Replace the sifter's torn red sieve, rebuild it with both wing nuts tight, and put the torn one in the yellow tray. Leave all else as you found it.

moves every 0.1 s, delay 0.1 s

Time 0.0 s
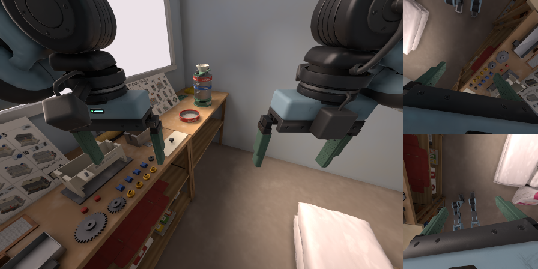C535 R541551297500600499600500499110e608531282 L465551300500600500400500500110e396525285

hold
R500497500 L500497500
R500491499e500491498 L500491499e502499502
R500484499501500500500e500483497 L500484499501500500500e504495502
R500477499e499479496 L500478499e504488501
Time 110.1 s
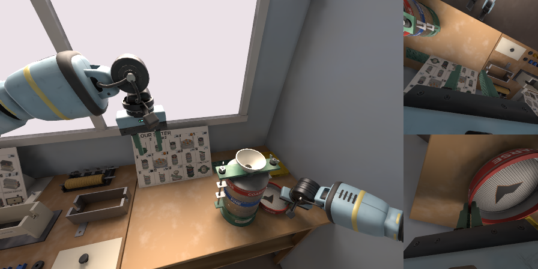C535 R606671343516594530412500547005e628583266 L462573331500600500407500463042e395532297

hold
R502500500
R511499502
R522497505e505493498
R530495507500502500500e505491499
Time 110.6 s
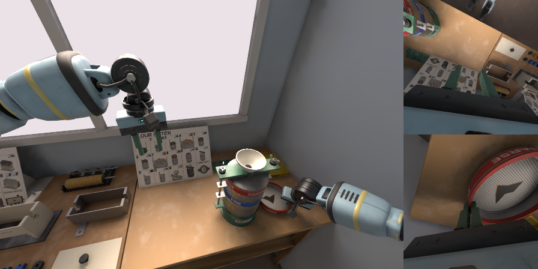C535 R609671344516594530412500547004e629583266 L462573331500600500407500463042e395532297

R531490509501504501500
R522476515501508501500
R511465521500511500500
R499463531500514500500
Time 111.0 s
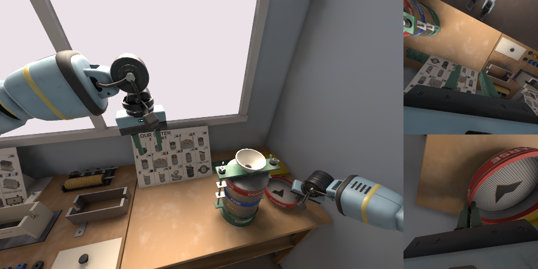C535 R619666347518594529415500553004e630579266 L462573331500600500407500463042e395532297

R493468538500515500500
R488474543501515501500
R488479543501513501500 L500500500
R491485533501510500500
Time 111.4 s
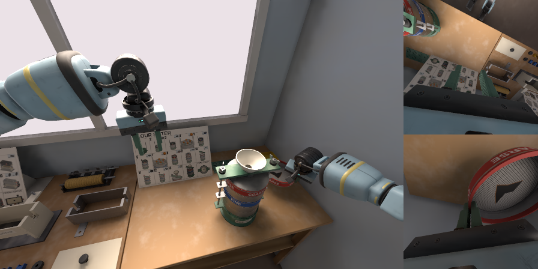C535 R617651365524594524430500571004e622578278 L462573331500600500407499463042e395532297

R493490522501507500500
R497496510501504500500
R499498503
R500500500500500500500
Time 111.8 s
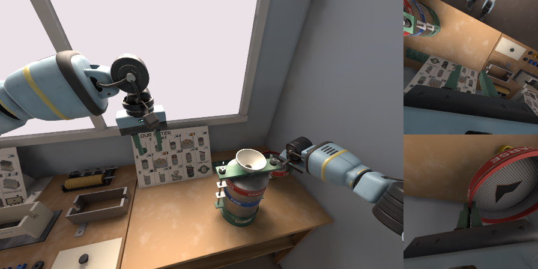C535 R614648373526594522436500577004e612577287 L462573331500600500407500463042e395532297

hold
hold
B501499500
B509495503
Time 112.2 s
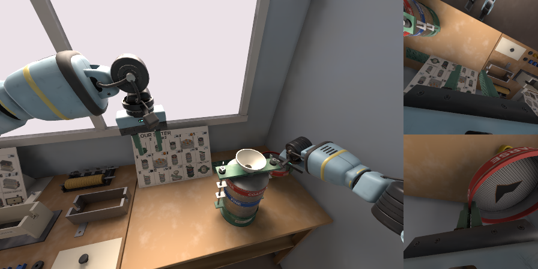C535 R614648373526594521436500577004e612577288 L462573331500600500407500463042e395532297

R501500500 B521488507
L502501503500500500500 B533482511
L503502506 B536480512
B531482511
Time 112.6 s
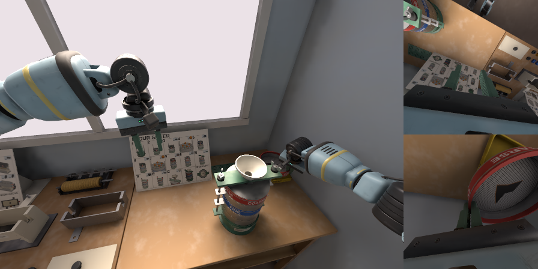C535 R615647374526594522436500577004e613577289 L462572331500600500407500463042e396532298

B517490506
hold
hold
hold
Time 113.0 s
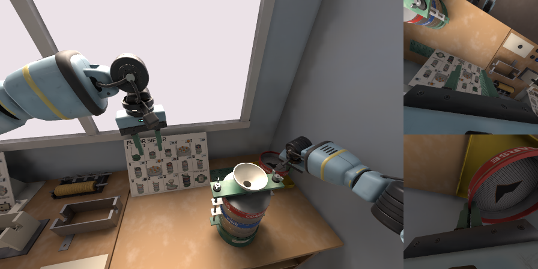C535 R614648373526594521436500577004e612577288 L462573331500600500407500463042e395532297

hold
hold
hold
hold
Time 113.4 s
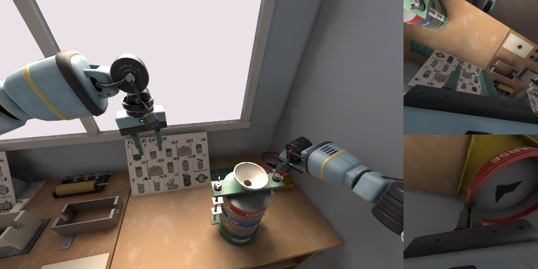C535 R614648373526594521436500577004e612577287 L462573331500600500407500463042e395532296

hold
hold
R500512502
R499522503
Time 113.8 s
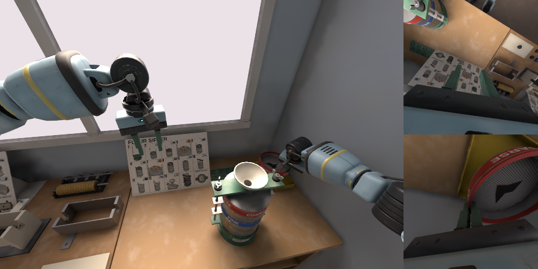C535 R614648373526594522436500577004e612577288 L462573331500600500407500463042e395532297

R498525503
R499518504501499500500
R499511502
hold
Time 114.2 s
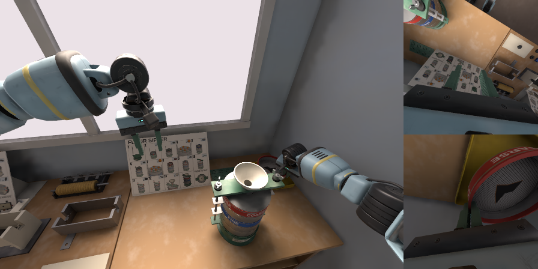C535 R614658374526594522436500577004e607581290 L462573331500600500407500463042e395532297

hold
hold
R501507499
R503515499
R502519499 L500500500
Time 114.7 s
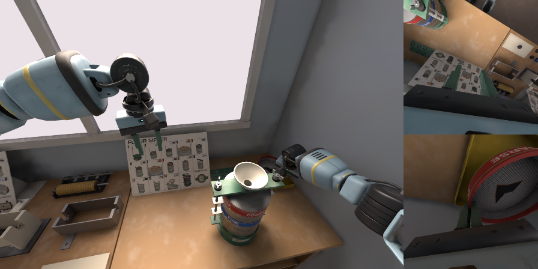C535 R614658375526594522436500577004e606582290 L462573331500600500407500463042e395532297

R501518500
R499517500
R499514500
R499507500
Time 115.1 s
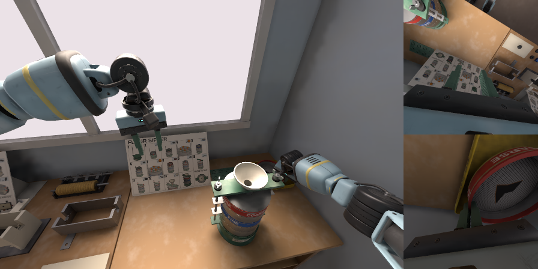C535 R615667374526594522436500577004e601586291 L462573331500600500407500463042e395532297

R500502500
hold
R500500500
R500500500500500500518
hold
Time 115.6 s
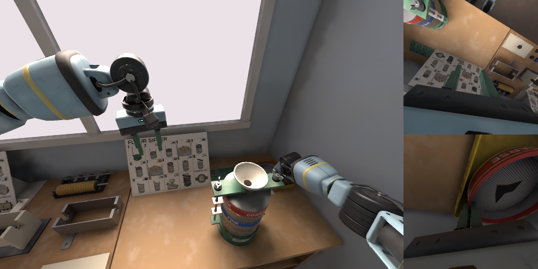C535 R615669374526594522436500577004e600587291 L462573331500600500407500463042e395532297

hold
hold
R500499500
R500490500
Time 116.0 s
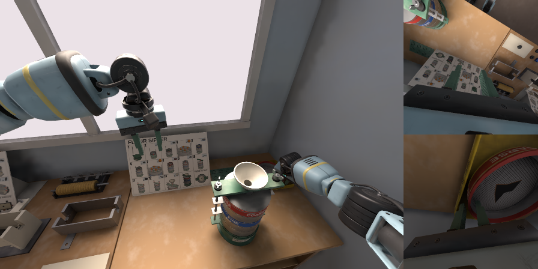C535 R615669374526594522436500577022e600587292 L462573331500600500407500463042e395532297

R500479500
R501466500
R500458500
R500456500
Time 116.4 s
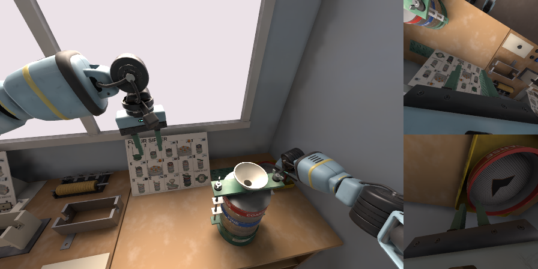C535 R615661374526594522436500577022e606583290 L462573331500600500407500463042e395532297

R500460500
R500470500
R500480500
R500490500
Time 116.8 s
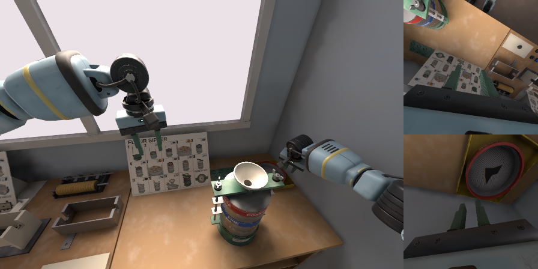C535 R615645374526594522436500577022e613576288 L462573331500600500407500463042e395532297

hold
hold
hold
hold
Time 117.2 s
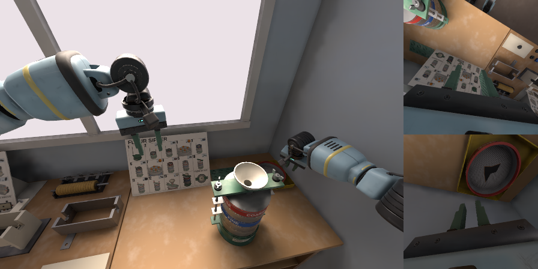C535 R615642374526594522436500577022e613575288 L462573331500600500407500463042e395532297

hold
hold
hold
hold
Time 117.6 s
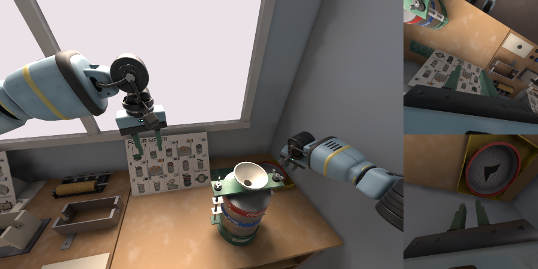C535 R615642374526594522436500577022e613575288 L462573331500600500407500463042e395532297

hold
hold
hold
hold
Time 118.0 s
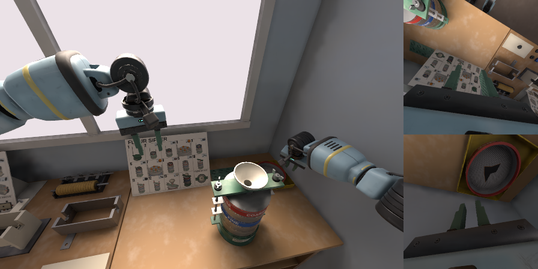C535 R615642374526594522436500577022e613575288 L462573331500600500407500463042e395532297

done
